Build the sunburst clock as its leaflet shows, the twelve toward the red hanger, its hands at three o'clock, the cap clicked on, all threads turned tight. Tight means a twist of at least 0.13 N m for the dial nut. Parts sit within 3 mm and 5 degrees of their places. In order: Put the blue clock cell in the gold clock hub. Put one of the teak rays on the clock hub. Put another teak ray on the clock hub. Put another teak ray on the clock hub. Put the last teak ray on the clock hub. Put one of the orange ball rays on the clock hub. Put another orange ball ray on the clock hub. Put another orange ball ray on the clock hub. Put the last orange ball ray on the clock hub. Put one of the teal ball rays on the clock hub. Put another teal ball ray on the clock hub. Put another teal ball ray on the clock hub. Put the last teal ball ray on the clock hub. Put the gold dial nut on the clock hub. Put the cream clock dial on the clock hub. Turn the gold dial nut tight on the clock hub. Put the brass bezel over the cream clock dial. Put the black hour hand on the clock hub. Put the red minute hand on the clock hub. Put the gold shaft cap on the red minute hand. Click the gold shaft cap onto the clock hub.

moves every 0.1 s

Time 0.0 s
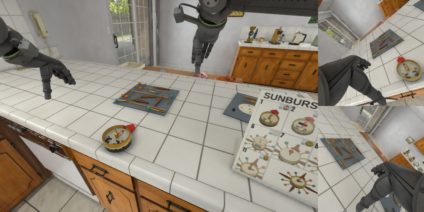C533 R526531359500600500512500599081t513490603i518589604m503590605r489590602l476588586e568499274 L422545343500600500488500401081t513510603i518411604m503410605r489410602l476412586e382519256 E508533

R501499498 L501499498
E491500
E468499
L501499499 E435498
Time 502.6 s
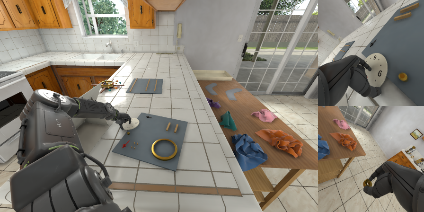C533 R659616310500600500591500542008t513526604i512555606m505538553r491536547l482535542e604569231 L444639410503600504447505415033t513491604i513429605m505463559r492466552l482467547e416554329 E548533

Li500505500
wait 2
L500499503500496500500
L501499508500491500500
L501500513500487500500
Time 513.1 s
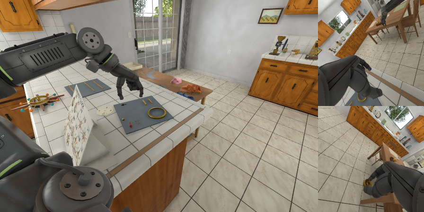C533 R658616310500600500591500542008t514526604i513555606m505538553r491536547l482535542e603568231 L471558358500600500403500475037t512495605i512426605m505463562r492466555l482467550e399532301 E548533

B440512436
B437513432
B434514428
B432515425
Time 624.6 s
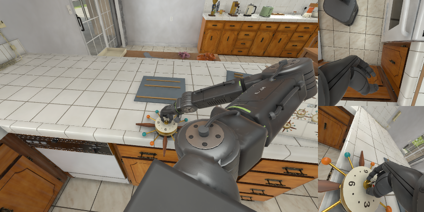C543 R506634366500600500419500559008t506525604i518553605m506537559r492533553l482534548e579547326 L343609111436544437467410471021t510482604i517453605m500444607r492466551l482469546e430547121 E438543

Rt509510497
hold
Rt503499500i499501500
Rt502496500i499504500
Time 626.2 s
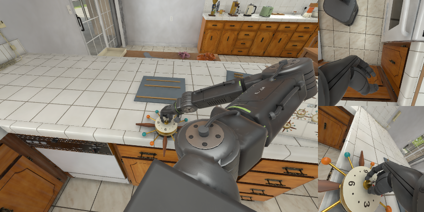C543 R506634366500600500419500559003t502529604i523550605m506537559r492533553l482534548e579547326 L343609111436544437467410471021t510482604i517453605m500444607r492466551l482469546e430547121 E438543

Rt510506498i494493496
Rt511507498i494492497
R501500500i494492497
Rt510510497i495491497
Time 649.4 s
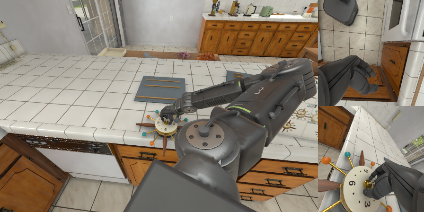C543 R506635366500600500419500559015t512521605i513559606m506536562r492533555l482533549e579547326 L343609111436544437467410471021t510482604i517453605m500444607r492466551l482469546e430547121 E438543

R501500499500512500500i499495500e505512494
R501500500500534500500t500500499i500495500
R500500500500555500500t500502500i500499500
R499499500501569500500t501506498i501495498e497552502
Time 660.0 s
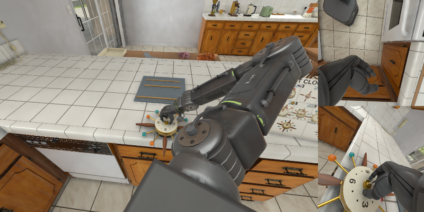C543 R506635366500600500412500547017t512519605i513560606m506537561r492533553l482533548e572537332 L343609111436544437467410471021t510482604i517453605m500444607r492466551l482469546e430547121 E438543

Rt500506500
Rt500506500i501492500
Rt500503499i500496499
Rt501507498i501492498m500500499r500500499l500500499
Rt501512496i502487495m500500497r500500497l501500498
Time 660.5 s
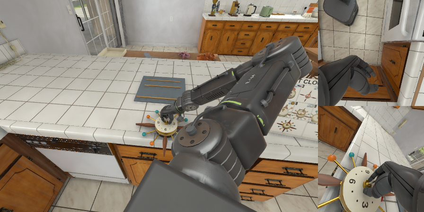C543 R506635366500600500412500547011t513522605i512554606m506537562r492533556l482533550e572537332 L343609111436544437467410471021t510482604i517453605m500444607r492466551l482469546e430547121 E438543

Rt501513496i502486495
Rm500500497l501500498
R501499499500509500500m500500497r500500498l501500498e513515490
R501499499500521500500r500500498
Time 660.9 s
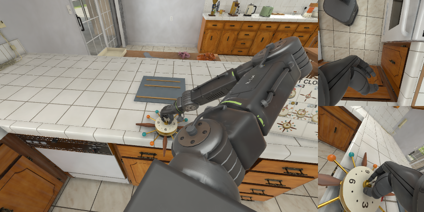C543 R506635366500600500413500549010t513523604i513553605m506537559r492533553l483533548e573538331 L343609111436544437467410471021t510482604i517453605m500444607r492466551l482469546e430547121 E438543

R501499499500531500500m500500497r500500498l500500498
R501500499500540500500
R501500500501547500500m500500497r500500498l500500498
R501499500501553500500
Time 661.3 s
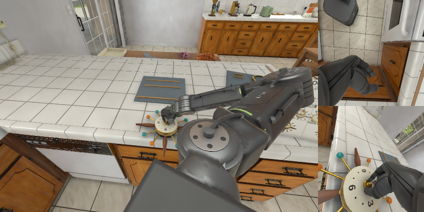C543 R506635366500600499439501579009t511524604i513554605m506537556r492533551l482533546e581554324 L343609111436544437467410471021t510482604i517453605m500444607r492466551l482469546e430547121 E438543

R501499500501556500500e488532513
R501499500501545500500m500501498r500501498l500501498
R501499500501528500500
R501499500
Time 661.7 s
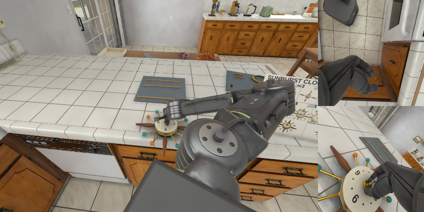C543 R506635366500600500487500599010t511524604i513554605m506538553r492534548l482534544e579562327 L343609111436544437467410471021t510482604i517453605m500444607r492466551l482469546e430547121 E438543

hold
Rt503512497r499501499l500501499
hold
Rt502508498i501492498r500501500
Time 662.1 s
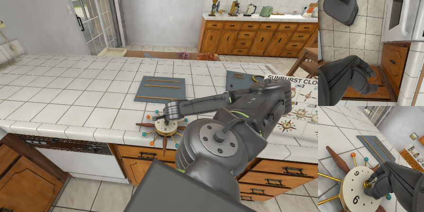C543 R506635366500600500490500600010t511523604i513553605m506538553r492534548l482534543e578562328 L343609111436544437467410471021t510482604i517453605m500444607r492466551l482469546e430547121 E438543

Rt500502500i500498500r501500501l500499501e499493503
Rt500499500i500501500r501499501
Rt500499500i500501500
Rt500498500i500502500
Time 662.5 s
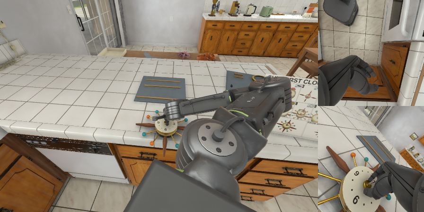C543 R506635366500600500490500600013t511522604i513555606m506538553r492534548l482534544e577561329 L343609111436544437467410471021t510482604i517453605m500444607r492466551l482469546e430547121 E438543

Rt500498500i500502500
Rt500497500i500503500
Rt500499500i500503500m500499503r500500502l500500501
Rt501499500m500499506l501499503
Rm500498506r499500504
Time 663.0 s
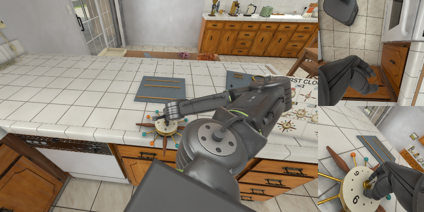C543 R506635366500600500490500600016t511519604i512559606m506538554r492534549l482534544e577560329 L343609111436544437467410471021t510482604i517453605m500444607r492466551l482469546e430547121 E438543

R501500500500494500500m499499506r499499503l501499505e502493499
R501500500500478500500l500500503
R501500500500461500500r500500502
R501499500500450500500m500501502r500500502l500500501
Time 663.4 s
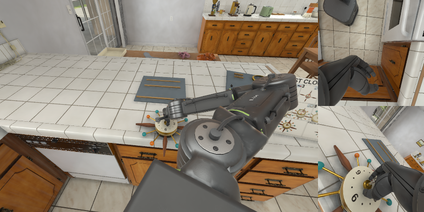C543 R506635366501600500471500596016t512519604i513560606m505536561r492533553l482533549e579557327 L343609111436544437467410471021t510482604i517453605m500444607r492466551l482469546e430547121 E438543

R501499500500446500500l500500501
R501499500500448501500
R501499500500451501500r500501501
R500499501501462502500e475459520
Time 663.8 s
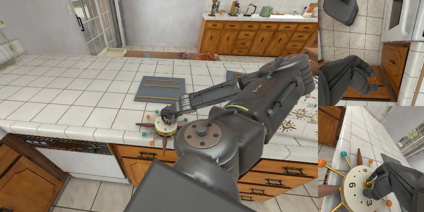C543 R506635366501600499423502563016t512519604i513560606m505537562r492533555l482532550e576543329 L342609111435544437467410471021t510482604i517453605m500444607r492466551l482469546e430547121 E438543

R499499501
hold
R501499500500497500500
R502499500500499500500
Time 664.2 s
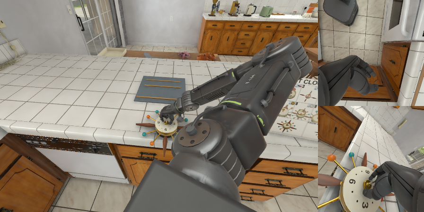C543 R506635366500600500412500547016t512519604i513560606m505537562r492534555l482533550e572537332 L343609111436544437467410471021t510482604i517453605m500444607r492466551l482469546e430547121 E438543

hold
hold
Rt500503500i500495500
Rt500505500i500493500
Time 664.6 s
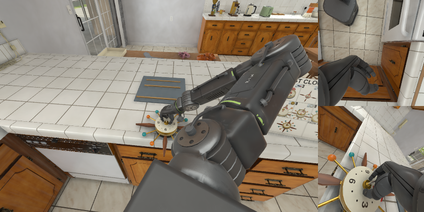C543 R506635366500600500412500547014t512520604i513558606m505537562r492534555l482533550e572537332 L343609111436544437467410471021t510482604i517453605m500444607r492466551l482469546e430547121 E438543

Ri500493500
Rt500502500i500493499
Rt501504499i501494498
Rt501508498i502490497m500500498r500500498l500501499
Rt501513496i502486495m500500497l501500498
Ri502487496r500500497
R501500499500503500500i502486496m500500497l501500498
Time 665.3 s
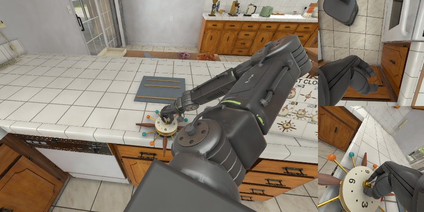C543 R506635366500600500412500547010t513523604i513554605m505537560r492534553l482533548e572537332 L343609111436544437467410471021t510482604i517453605m500444607r492466551l482469546e430547121 E438543

R501500499500513500500m500500497r500500498l501500498e517520487
R501500499500525500500r500500498
R501500499500534500500m500500497r500500498l500500498
R501500499500544500500
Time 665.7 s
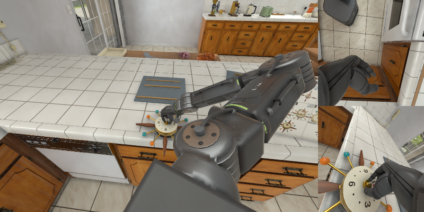C543 R506635366501600500424501565009t511524604i513554606m505537557r492534551l483533546e579546327 L343609111436544437467410471021t510482604i517453605m500444607r492466551l482469546e430547121 E438543

R501500500500551500500m500500498r500500498l500500498
R501500500500555500500t503510498m500500498r500500498
R501499500501553500500
R501499500501538500500
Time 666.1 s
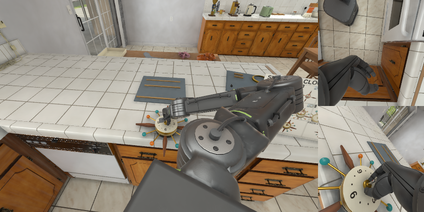C543 R506635366500600499472501596009t511524604i513554606m505537554r492534549l482533544e580559326 L343609111436544437467410471021t510482604i517453605m500444607r492466551l482469546e430547121 E438543

R501499500501521500500m500501498r500501499l500501499e490505512
hold
Rt503510498i502489497
Rt503506499i501493498r499501499l500501500
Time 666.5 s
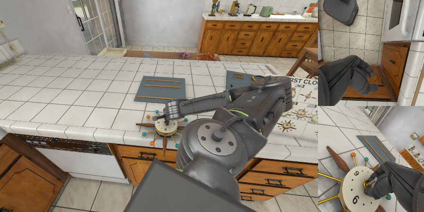C543 R506635366500600500490500599010t511523604i513553606m505538553r492534548l482534543e577560329 L343609111436544437467410471021t510482604i517453605m500444607r492466551l482469546e430547121 E438543

Rt503505499i501494498m500500501r499501500
Rt501502499i500497499
Rt499500500i500499500m500500499r501499500l500499500
Rt499499500i500501500m500500499r501499500
Rt500498500i500501500
Rt500498500i500502500
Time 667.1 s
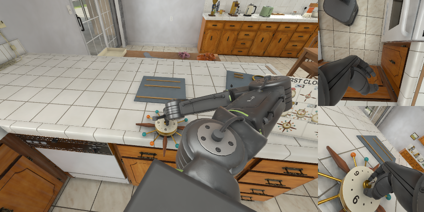C543 R506635366500600500490500599013t512521604i513556606m505538552r492534548l482533543e577560329 L343609111436544437467410471021t510482604i517453605m500444607r492466551l482469546e430547121 E438543

Rt500497500i500503500
Ri500503500
Rt500499500i500504500m500499504r500500502l500500501
Rt501500500i500502499m500498506r499501504l500501503
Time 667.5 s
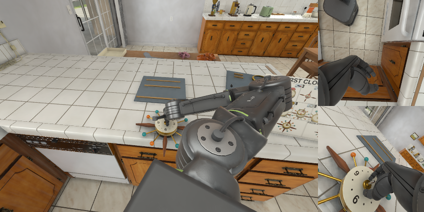C543 R506635366500600500490500599017t511519604i513560606m505537554r492534549l482533544e577560329 L343609111436544437467410471021t510482604i517453605m500444607r492466551l482469546e430547121 E438543

Rm500499507r499500504l500499504
R500500500500485500500m500499506
R500501500500461500500m500500504r500500502l500500501
R501500499500445500500i500499500m500500503r500500502l501500501
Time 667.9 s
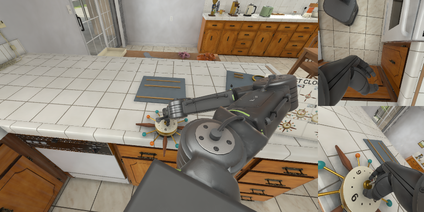C543 R506635366501600499467501594016t512519604i513560605m505536560r492534552l482533547e579558328 L343609111436544437467410471021t510482604i517453605m500444607r492466551l482469546e430547121 E438543

R502499499500440501500l501500501
R502499499501442501500r500500502e490451508
R501498501501450501500m500500502l500500501
R500498502501461501500l500500502
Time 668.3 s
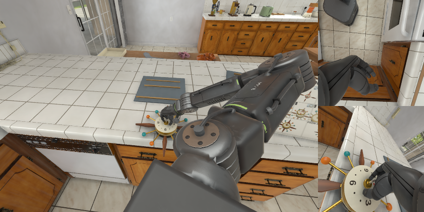C543 R507635366501600499418501557016t512519604i513559605m505536562r492534554l482533549e577543329 L342609111435544437467410471021t510482604i517453605m500444607r492466551l482469546e430547121 E438543

R499499502501469501500
R499499501501473501500
R500500500500474501500r500499501e446465529
R500501499500474501500m500500499
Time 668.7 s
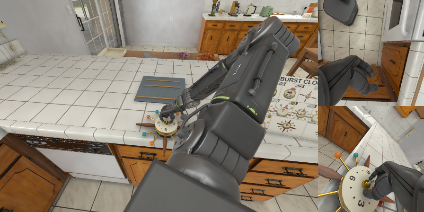C543 R506634367500600501404500529016t512519604i513559605m505536563r492534555l482533550e562529338 L343609111436544437467410471021t510482604i517453605m500444607r492466551l482469546e430547121 E438543

R500501499499463501500
R500501498499448500500
R501501497499434499500
R502502496499427498500
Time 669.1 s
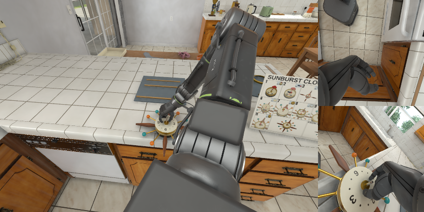C543 R505634366499600502404499471016t512519604i513559605m505536562r492533556l482533550e546525345 L343609111436544437467410471021t510482604i517453605m500444607r492466551l482469546e430547121 E438543

R504502497499424498500e461517521
R505501499499423498500
R505501499499423499500
R504500500500423499500e465514512
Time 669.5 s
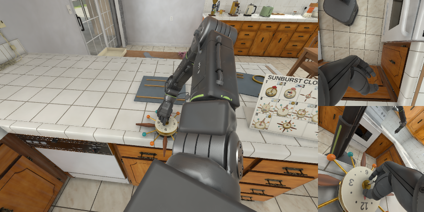C543 R506635366499600500461500408016t512519604i513559605m506536562r492533556l482533550e534530351 L343609111436544437467410471021t510482604i517453605m500444607r492466551l482469546e430547121 E438543

R503500500500423499500e461507509
R502500501500424499500
R501499500500440499500
R500500500500464500500
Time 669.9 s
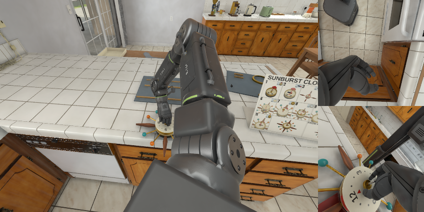C543 R507635366500600500537500407016t512519604i513559605m506536562r492533556l482533550e522532353 L343609111436544437467410471021t510482604i517453605m500444607r492466551l482469546e431547121 E438543

hold
hold
hold
hold
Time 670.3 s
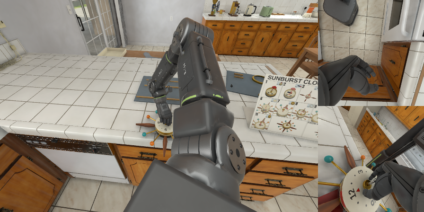C543 R506635366500600500544500410016t512519604i513559605m506536562r492533556l482533550e520531353 L343609111436544437467410471021t510482604i517453605m500444607r492466551l482469546e430547121 E438543

R501499501t500504500i499497500
R501499501500503500500t500505500i499496500
R502499501500521500500i500496500
R502499500500542500500t500504500i500495500e522503499
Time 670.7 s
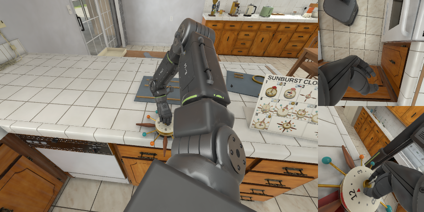C543 R507635366500600500533500406012t512523605i512557605m506536562r492533556l482533550e521531353 L343609111436544437467410471021t510482604i517453605m500444607r492466551l482469546e431547121 E438543

R502500500500558500500t501501500i501498500
R501500500500564500500t501506499i501494499r500500499l500500499
R501500500500566500500t502510497i502490497m500500497r500500497l500500498
R500500500500564500500t501511497i501488497l501500498
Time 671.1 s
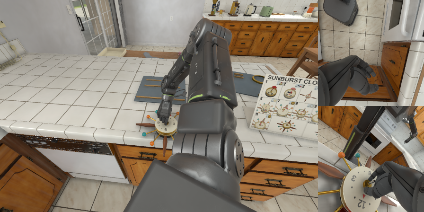C543 R506635366500600501464501407008t512525604i513555605m506536560r492533554l482533549e531531352 L343609111436544437467410471021t510482604i517453605m500444607r492466551l482469546e430547121 E438543

R501500500499547500500t501511497i501487496l501500498
Rm500500497r500500498l501501498
Rr500500498
Rm500500497r500500498l500500498
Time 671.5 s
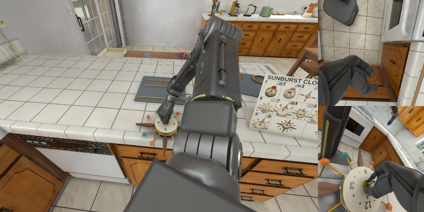C543 R506635366501600499436500423008t512525604i513554605m506536557r492533552l483534547e537530351 L343609111436544438467410471021t510482604i517453605m500444607r492466551l482469546e430547121 E438543

hold
Rm500500497r500500498l500500498
R501501501501511501500
R500501501501532501500
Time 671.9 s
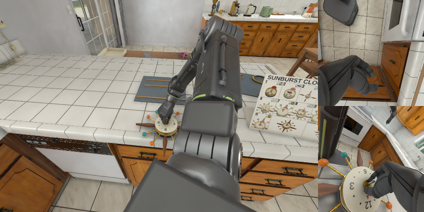C543 R506635366500600500432500427008t513525604i513554605m506536554r492533550l482533545e537529350 L343609111436544437467410471021t510482604i517453605m500444607r492466551l482469546e430547121 E438543

R500501501501550501500m500501499r500501498l500501498e518487489
R501500501500562500500
R501500501500566500500
R502500502500568500500t499510497i501493498m500501499r500501499l500501499
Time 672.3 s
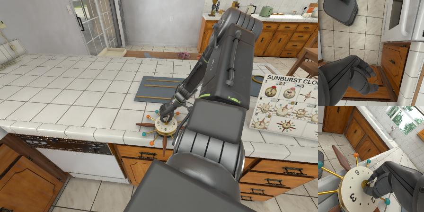C543 R505634367499600501401500486003t513528604i513549604m506537553r492534548l482534543e544525346 L343609111436544438467410471021t510482604i517453605m500444607r492466551l482469546e430547121 E438543

R503502500499557500500t500507498i500497499m500500501r499502500l500500501
R503503497498536500500
Rt502505499i501497500r500501501
Rt503505499i501495499
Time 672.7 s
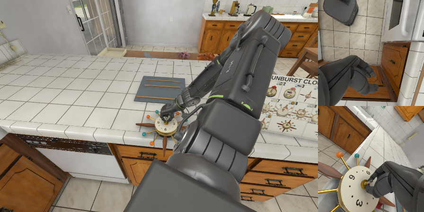C543 R506634367500600501404500527001t510530603i513549604m506537554r491536548l482534544e557526340 L342609111436544437467410471021t510482604i517453605m500444607r492466551l482469546e430547121 E438543

Rt503506498i501494498r500500499l500500499
Rm500500499
R501500500500500500500
hold
hold
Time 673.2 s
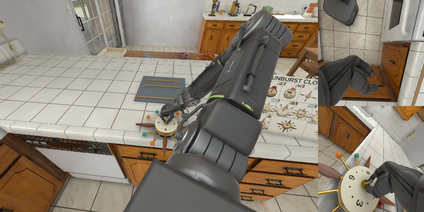C543 R506634367500600500404500528001t510530603i513549603m506537553r491536547l481534543e558526340 L343609111436544437467410471021t510482604i517453605m500444607r492466551l482469546e430547121 E438543

hold
R501500500500500500500
hold
hold
hold
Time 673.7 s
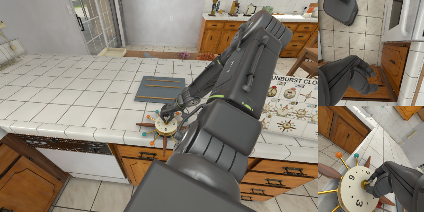C543 R506634367500600500404500528001t511530603i514549603m506538553r491536547l481535543e558526340 L343609111436544437467410471021t510482604i517453605m500444607r492466551l482469546e430547121 E438543

Rm500501499l500501500
Rt503504499i501496499m500500501
Rt502498501i500502501m500499504r500498502l500500502
Rt502492502i499508502m499499507r500498506l501498505
R501500499t502490502i499510502m499499508r500498507l501498506
Rt501489501i499511501
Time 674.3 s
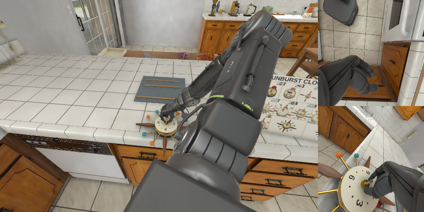C543 R506634367500600500404500528011t512523605i513557605m505536560r491533553l482533548e557526340 L343609111436544437467410471021t510482604i517453605m500444607r492466551l482469546e430547121 E438543

Rt501491500i500505500r500501503l500499503
Rt500497500i500501500r500500502l500500501
Rr500500501l500500501
R501500500501488500500t500502500
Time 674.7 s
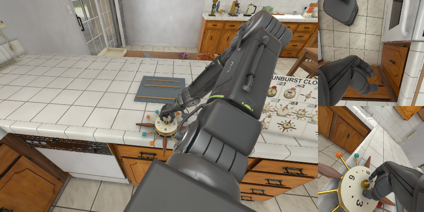C543 R506634367500600500404500528018t513518605i513560605m505536562r492534555l482533550e558526340 L343609111436544437467410471021t510482604i517453605m500444607r492466551l482469546e430547121 E438543

R500501499501471500500
R499503497500455500500
R499504496499443499500
R500503496499436499500
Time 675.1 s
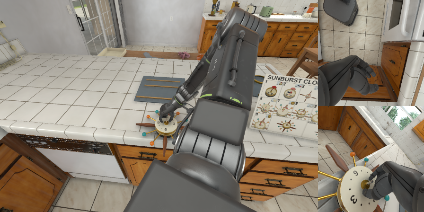C543 R506634367499600502403500477016t513519604i513560605m505536562r491534555l482533550e546525345 L343609111436544437467410471021t510482604i517453605m500444607r492466551l482469546e430547121 E438543

R502502497499433499500
R504500498499432499500
R504500499499431499500
R503500500500431499500
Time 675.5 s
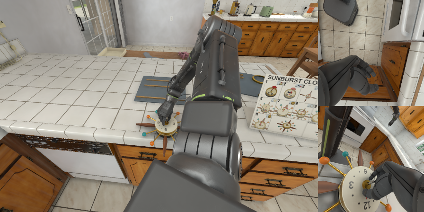C543 R506635366499600500446500416016t513519604i513560605m505536562r491534555l482533550e536529350 L343609111436544437467410471021t510482604i517453605m500444607r492466551l482469546e430547121 E438543

R502500501500431499500
R501499501500431500500
R501499500500431500500e463501506
R501499500500436500500
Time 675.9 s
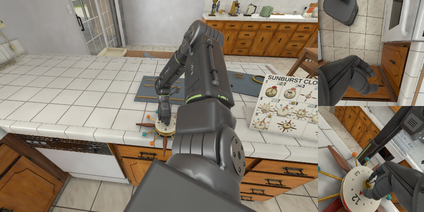C543 R507635366499600500521500402016t513519604i513560605m505536562r491534555l482533550e527533353 L343609111436544437467410471021t510482604i517453605m500444607r492466551l482469546e430547121 E438543

R500500499500454500500
Rm500501501
R501500500
hold
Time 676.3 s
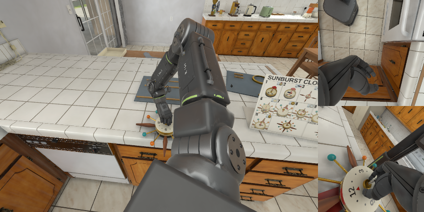C543 R506635366499600500550500413016t513519604i513559605m505537562r491534555l482533550e521532353 L343609111436544437467410471021t510482604i517453605m500444607r492466551l482469546e430547121 E438543

hold
hold
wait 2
R503500500
hold
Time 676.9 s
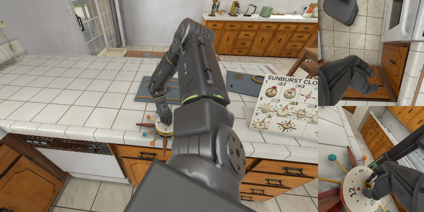C543 R507635366499600500550500413016t513519604i513559605m505537562r491534555l482533550e521531353 L343609111436544437467410471021t510482604i517453605m500444607r492466551l482469546e430547121 E438543

Rm501500500
hold
R502500500m501499500
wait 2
Rt500505500i500495500m499500500
hold
